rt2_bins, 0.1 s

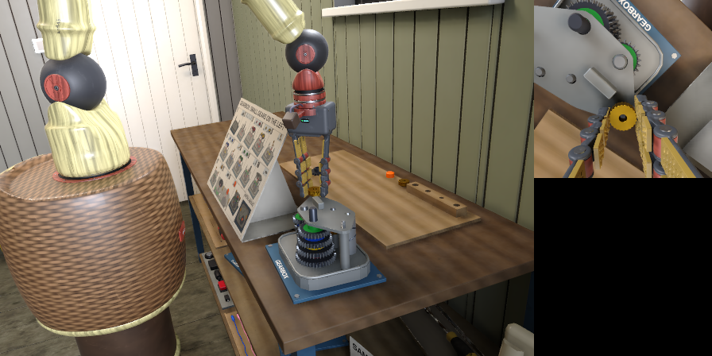R 522 -85 146, 0 1 -100, -85 52 0, 27. Base. Camera 428 -911 494, -1 93 -36, 99 -3 -10

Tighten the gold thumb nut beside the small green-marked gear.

0 128 128 128 128 130 93 183 128 128 128
